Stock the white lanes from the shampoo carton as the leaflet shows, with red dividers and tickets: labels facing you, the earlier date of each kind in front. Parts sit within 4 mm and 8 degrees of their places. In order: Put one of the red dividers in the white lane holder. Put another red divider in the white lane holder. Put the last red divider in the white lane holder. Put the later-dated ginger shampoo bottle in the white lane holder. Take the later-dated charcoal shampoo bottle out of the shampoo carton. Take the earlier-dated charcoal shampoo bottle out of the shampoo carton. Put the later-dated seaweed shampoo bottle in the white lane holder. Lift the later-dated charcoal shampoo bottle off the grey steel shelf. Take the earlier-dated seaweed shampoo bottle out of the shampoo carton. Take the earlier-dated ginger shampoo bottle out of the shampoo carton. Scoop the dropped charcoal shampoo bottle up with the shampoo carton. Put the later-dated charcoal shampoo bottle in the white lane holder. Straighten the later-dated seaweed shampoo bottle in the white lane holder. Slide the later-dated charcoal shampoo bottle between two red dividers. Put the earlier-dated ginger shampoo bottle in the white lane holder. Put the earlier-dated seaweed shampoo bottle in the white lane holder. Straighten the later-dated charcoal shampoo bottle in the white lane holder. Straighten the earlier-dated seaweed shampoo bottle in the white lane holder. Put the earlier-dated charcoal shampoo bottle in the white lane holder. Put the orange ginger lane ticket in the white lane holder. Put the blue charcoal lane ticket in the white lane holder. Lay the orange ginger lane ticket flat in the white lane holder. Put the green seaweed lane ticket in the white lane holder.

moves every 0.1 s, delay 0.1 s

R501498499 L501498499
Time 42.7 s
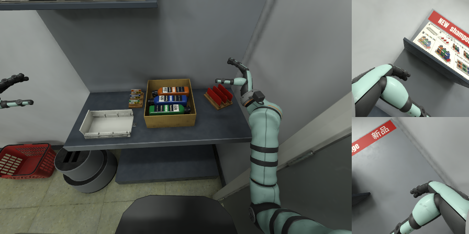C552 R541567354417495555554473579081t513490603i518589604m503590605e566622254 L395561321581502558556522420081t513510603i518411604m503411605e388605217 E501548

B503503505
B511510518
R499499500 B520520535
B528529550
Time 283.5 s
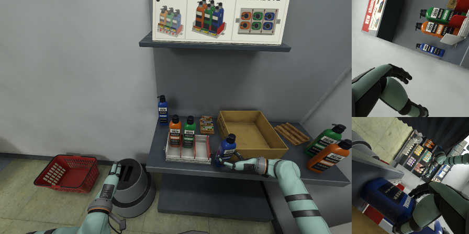C542 R557631334455525586412500453062t513502605i518578606m504577605e595620236 L442630310471566569478566428065t512500604i518422605m503422605e380593244 E489538

Rt500505500i500497500m500495500
Rt500504500i500497500m499500500
Rt500499500i500497500m500501500
Ri500497500
Rt500508500i500497500m500496500
Rt501526497i499485499m500491499
Rt503541490i499475496m500485497
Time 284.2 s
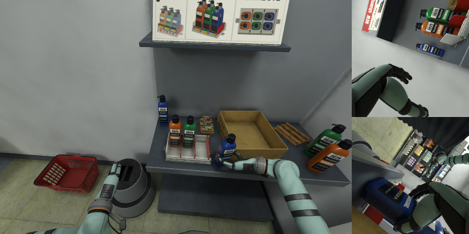C542 R557631334455526586411500454056t513505605i518574606m504574606e595620237 L442630310471566569478566428065t512500604i518422605m503422605e380593244 E489538

Rt504543487i499472495m500484497
Rt504543486i499470494m500482496
hold
Rm501482496
R501499499
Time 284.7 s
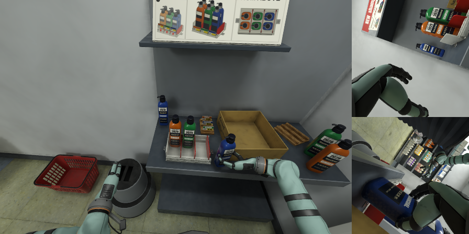C542 R557631334455526586411500454051t513509605i517572605m503573605e595620237 L442630310471566569478566428065t512500604i518422605m503422605e380593244 E489538

hold
hold
hold
R500489499500501500500
R499479499500502499500
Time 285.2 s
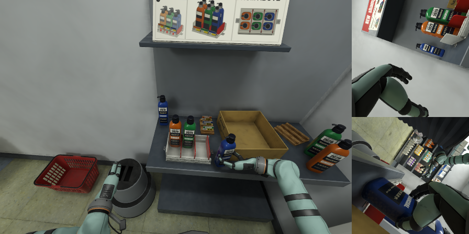C542 R557631334455526586411500454051t513509605i517572605m504573605e595620237 L442630310471566569478566428065t512500604i518422605m503422605e380593244 E489538

R495468502499507499500e502499498
R489460506498512499500e499500501
R478459514499512499500t500542485e497502514
R468464521500509500500e492505527
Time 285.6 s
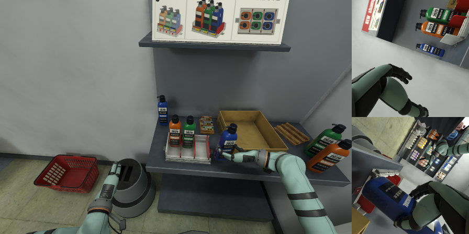C542 R554617337467529590406501465050t515509605i517572605m504572605e596619237 L442630310471566569477566428065t512500604i518422605m503422605e380594244 E489538

R460478523501506501500
R457492522502504501500
R466501517502504500500
R478505511501504500500
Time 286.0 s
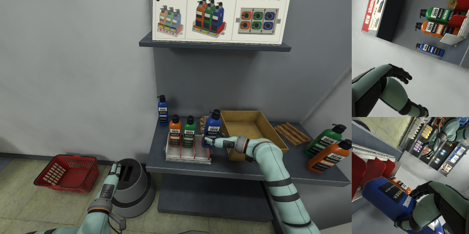C542 R537610347476528593403501474050t514509605i517572605m504572605e589622248 L442630309471566569478566428065t512500604i518422605m503422605e380593244 E489538

R489503504501502500500
hold
R500499499
hold
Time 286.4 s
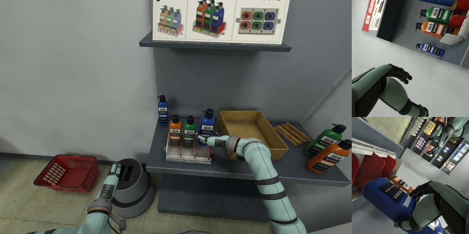C542 R534612350479527594403501477050t514509605i517572605m504572605e583625251 L442630309471566569478566428065t512500604i518422605m503422605e380593244 E489538

R500499501t500542486
R501502508499500500500
R502507515498500499500e495499513
R502514516e492501510
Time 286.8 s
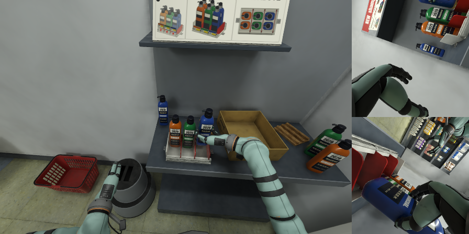C542 R534613353478528594403501477050t513509605i517572605m504572605e583624253 L442630309471566569478566428065t512500604i518422605m503422605e380593244 E489538

R502521513
R502522507
R501519503
R500515500
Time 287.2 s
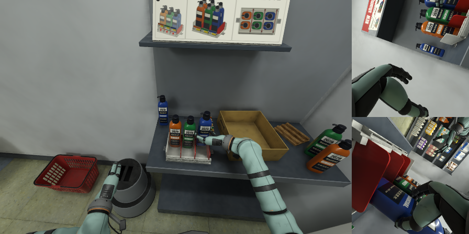C542 R535623358478529593403502477050t513509605i517572605m504572605e580625255 L442630309471566569478566428065t512500604i518422605m503422605e380593244 E489538

R500511499
R500509499
R500508499t500542486i500471494
hold
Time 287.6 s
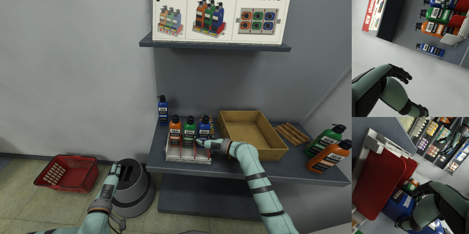C542 R535629359478529593403502477050t513509605i517572605m504572605e579626254 L442630309471566569478566428065t512500604i518422605m503422605e380593244 E489538

hold
R501499499
R501499499
Rt501533492i499478497m500487498
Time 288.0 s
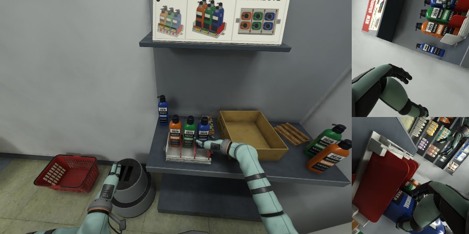C542 R535630359479529593403501477050t510509605i519572605m504573605e579626254 L442630309471566569478566428065t512500604i518422605m503422605e380593244 E489538

R500499499t501512499i500492500m500495500
Rt501500500i500501500m500501500
Rt501499500i500501500
Rt501501500i500501500
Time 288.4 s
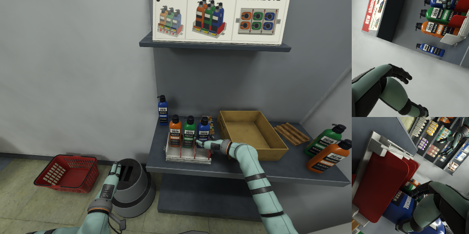C542 R535630359479529593403502477055t510506605i519573606m504574605e579626254 L442630309471566569478566428065t512500604i518422605m503422605e380593244 E489538

Rt503518498i499491499m499495499
Rt504535493i498480498m499489499
Rt503532494i499482498m500490499
Rt500509500i500495500m501497500
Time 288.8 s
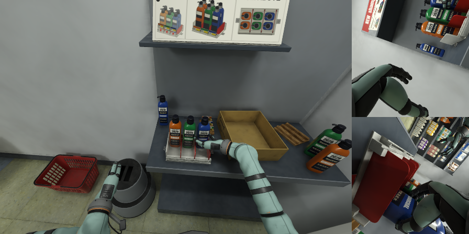C542 R535630359479529593403502477052t511508604i518572605m503574605e579626254 L442630309471566569478566428065t512500604i518422605m503422605e380593244 E489538

R499498499t499496500i501502500m501502500
Rt499495500i501503500m501503500
R500498499m500503500
hold
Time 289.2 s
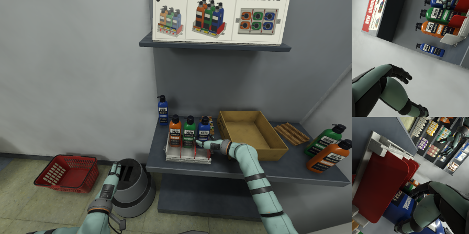C542 R535630359479529593403502477059t511504605i519574605m504575605e578626254 L442630309471566569478566428065t512500604i518422605m503422605e380593244 E489538

hold
R500498498
R500497496
R502497491
R503496485t500499500i500502500m500502500
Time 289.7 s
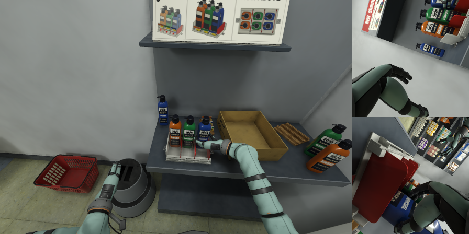C542 R535629358479529593403502477061t510503604i519575605m504577605e579626253 L442630309471566569478566428065t512500604i518422605m503422605e380593244 E489538

R505493477t501498500i499503500m500501500e503502479
R509490470499501501500t502498500
R520488471497503501500
R532488476496505501500t501497500i499503500m500503500
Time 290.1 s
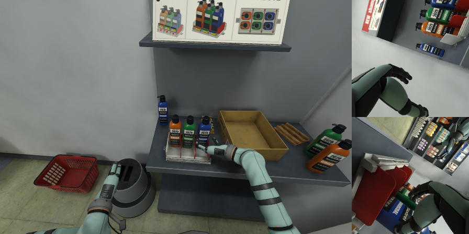C542 R537627349479530593402501478064t511501605i518578605m504578605e581626244 L442630309471566569478566428065t512500604i518422605m503422605e380593244 E489538

R543489484495508502500t501496500e520491478
R551490489495509502500e521490482
R554491491495510501500i500501500e522488484
R555492492495511501500e521487485
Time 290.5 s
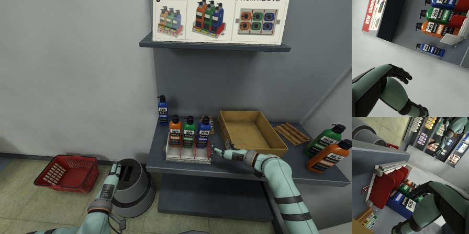C542 R556623341489536593401498489070t512498604i518580605m504580605e590622235 L442630310471566569478566428065t512500604i518422605m503422605e380593244 E489538

R555493493495511501500e519487486
R555496492496511500500
R555497491496512500500
R555497490497513500500
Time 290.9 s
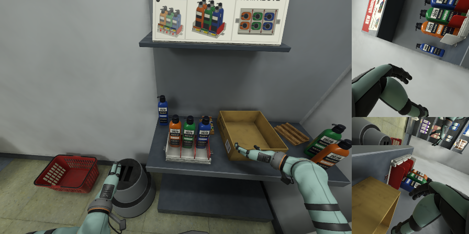C542 R581621338503543590400496505071t513497604i518581605m504581605e599616228 L442630310471566569477566428065t512500604i518422605m503422605e380593244 E489538

R554498489497513500500
R554498488497513499500e507492489
R554497487498513499500
R554498486498513499500
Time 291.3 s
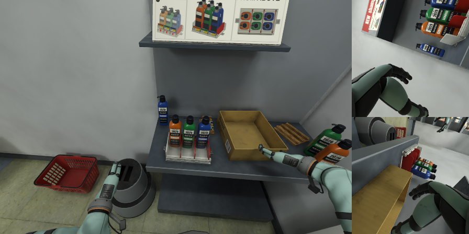C542 R605621333520548585403497524071t513497604i518581605m504581605e604611223 L442630310471566569477566428065t512500604i518422605m503422605e380593244 E489538

R554498486498513499500
R554497485498513499500
R553496485498513499500
R553496486498513499500
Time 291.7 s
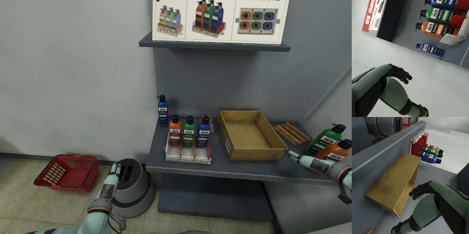C542 R630620327536550579409499542071t513497604i518581605m504581605e608607219 L442630310471566569477566428065t512500604i518422605m503422605e380593244 E489538

R552497489498512499500
R547498492498511499500
R535500497499509499500
R523502501499506500500
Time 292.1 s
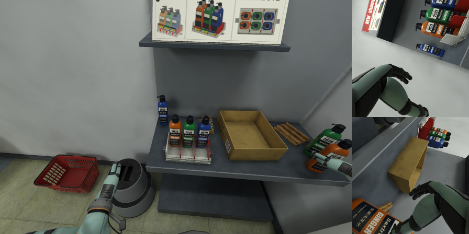C542 R654619322549552570418501557071t513497604i518581605m504581605e612603220 L442630310471566569477566428065t512500604i518422605m503422605e380593245 E489538

R511502502499503500500
hold
hold
R499498499
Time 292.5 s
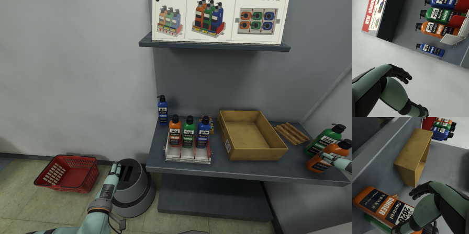C542 R660621322553553566421501562071t513497604i518581605m504581605e614602222 L442630310471566569477566428065t512500604i518422605m503422605e380593244 E489538

R499499499
R498502498500501501500t500505501i500496501m500498500
R497505498t500501500i500499500m499500500
Rt500506501i500496501m500498500
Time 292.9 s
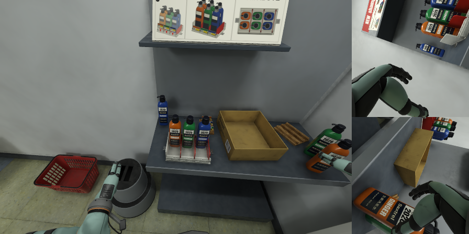C542 R660622322553553566422501562068t513499605i518579606m504580605e613603222 L442630310471566569477566428065t512500604i518422605m503422605e380593244 E489538

Rt500499500i500501500m500501500
R499498499
Ri500502499m500501500
hold
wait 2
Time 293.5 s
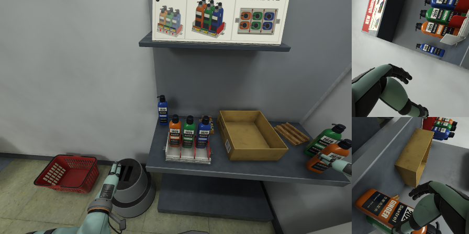C542 R660623322553553566422501562069t513499605i518580605m504580605e613603222 L442630310471566569477566428065t512500604i518422605m503422605e380593244 E489538

hold
R498498499
hold
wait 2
R505503506500500501500
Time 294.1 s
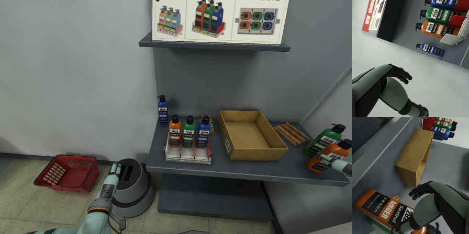C542 R659623322553554566422501562069t513499605i518580605m504580605e612603222 L442630310471566569477566428065t512500604i518422605m503422605e380593244 E489538

R510508512500501502500
R511512514
R511513514t500500499i500496500m500497500
R509511512t500503499i500494500m500495500
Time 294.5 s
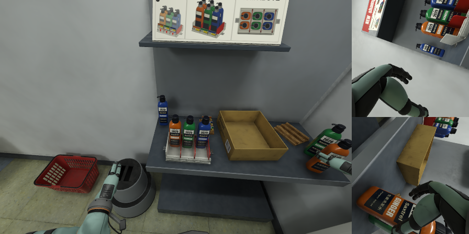C542 R663626326552555565422499563069t513499605i518580605m504580605e613604228 L442630310471566569477566428065t512500604i518422605m503422605e380593245 E489538

R506507508i500494500
R503502503t500505500i500494500m500495500
Rt500506500i500494500m500495500
Rt500506500i500499500m500495500
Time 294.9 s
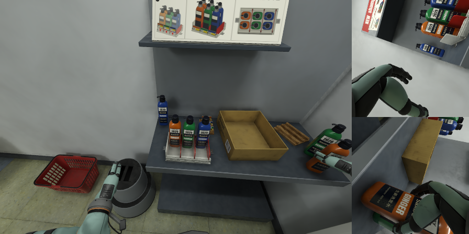C542 R666631330552555565422499563060t513502604i518574605m504575605e614605235 L442630310471566569477566428065t512500604i518422605m503422605e380593244 E489538

Rt500501500m500498500
Rt501516499i500489499m500495499
Rt502533495i499477497m500490498
Rt503545488i499470494m500485497
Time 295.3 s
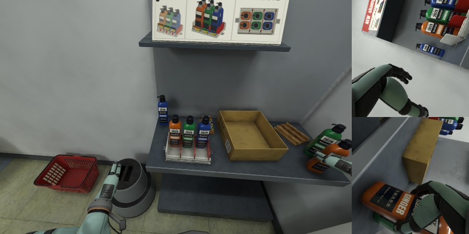C542 R666631330553555565422499563054t513505604i518571605m504573605e614605235 L442630310471566569477566428065t512500604i518422605m503422605e380593244 E489538

Rt503543488
Rt504544486i500469492m500483496
Rt504543486
R498496499
R498489499500499500500
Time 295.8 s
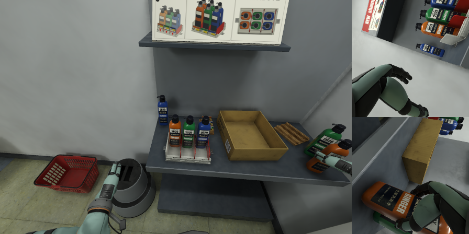C542 R666631330553555565422499563050t513508605i519570605m503572605e614604235 L442630310471566569477566428065t512500604i518422605m503422605e380593244 E489538

R495480498499498501500
R481475495497495502500
R464475491495492503500
R451478490494491504500
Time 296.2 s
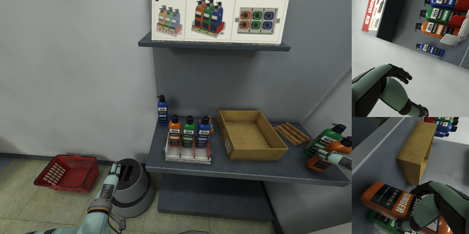C542 R662625329549557566420500560050t514508605i520570605m504572605e616601231 L441630309471566569477566428065t512500604i518422605m503422605e379593244 E489538

R444483491494491504500
R441487493494491504500
R440489496495492504500e500495489
R440490499495492504500
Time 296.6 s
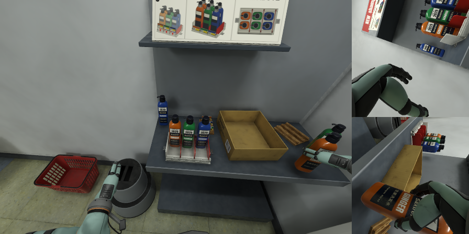C542 R639618326538566565413500550050t514509605i520570605m504572605e618596221 L442630310471566569477566428065t512500604i518422605m503422605e380593244 E489538

R439491500495492504500
R439491502495493504500
R439491504495493503500
R439491507496493503500e506498520
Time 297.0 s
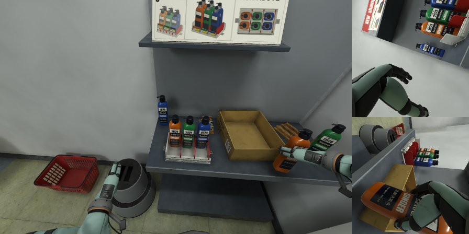C542 R613616326527573563408499540050t514509605i520570605m504572605e619594220 L442630310471566569477566428065t512500604i518422605m503422605e380593244 E489538

R439491509496493503500e505502526
R440491510497494503500
R440492511497495503500
R441492512498495502500e498506543
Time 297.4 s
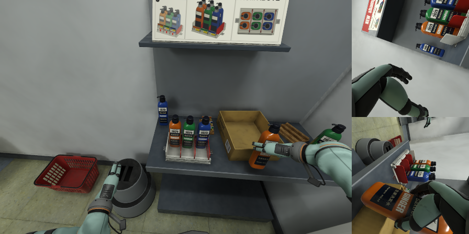C542 R586613330519577561405498532050t514508605i520570605m504572605e621594231 L442630310471566569477566428065t512500604i518422605m503422605e380593244 E489538

R442492513499496502500e492511546
R441492513500496502500e486513548
R440491512501497501500e480515549
R440492510502498500500e473517547
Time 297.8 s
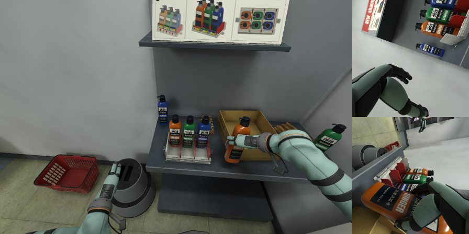C542 R560612336514579559404497526050t514508605i520570605m504572605e618598250 L442630309471566569477566428065t512500604i518422605m503422605e380593244 E489538

R439493508503498500500e465520545
R438493505505499499500e458522540
R438494502507500498500e452523534
R438495497508500498500e447524526
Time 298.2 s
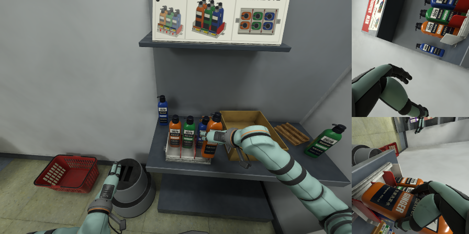C542 R534610340514577563403497525050t514508605i520570605m504572605e604607270 L442630309471566569478566428065t512500604i518422605m503422605e380594244 E489538

R438498492509501497500
R441500488511502496500
R446501487512503495500
R461502492511503496500
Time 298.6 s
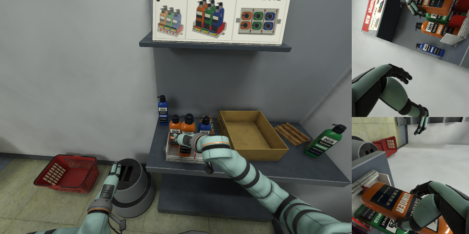C542 R509610339519566572404499527050t514508605i520570605m504572605e580616278 L442630309471566569478566428065t512500604i518422605m503422605e380594244 E489538

R476502499509502497500
R490501501505501498500
R498499500
Ri497469492m501483497
